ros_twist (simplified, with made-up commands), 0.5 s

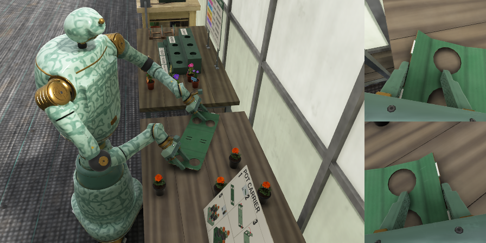R 530 -48 824, 70 -7 -71, -1 -100 9, 54. L 531 339 826, 71 6 -70, 0 -100 -9, 54. Base. Camera 831 -1030 1919, -24 74 -63, 95 31 1

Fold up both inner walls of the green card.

right_twist: {linear: {x: 0.002, y: 0.031, z: -0.005}, angular: {x: -0.54, y: 0.00, z: 0.02}}
right_gripper: {position: 0.039}
left_twist: {linear: {x: -0.001, y: -0.034, z: -0.006}, angular: {x: 0.53, y: 0.01, z: 0.00}}
left_gripper: {position: 0.040}
cmd_vel: {linear: {x: 0.000, y: 0.000}, angular: {z: 0.000}}
